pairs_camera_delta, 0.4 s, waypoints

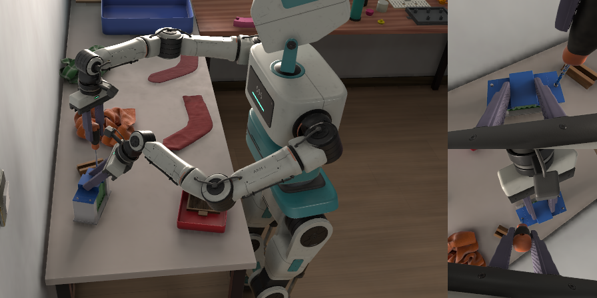R -403 -47 1808, -8 77 64, -64 45 -62, 31. L -422 98 1842, -71 47 52, 15 -63 76, 48. Base. Camera 1403, 7 -77 -64

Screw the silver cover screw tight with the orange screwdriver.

R: position x=+0 y=+4 z=+1 rotation rx=-3.8 ry=+38.4 rz=+31.9 grip=-10 | L: position x=-1 y=+0 z=+0 rotation rx=+0.1 ry=+0.2 rz=+0.2 grip=-6 | base forward=+0 left=+0 turn_left=+0.0
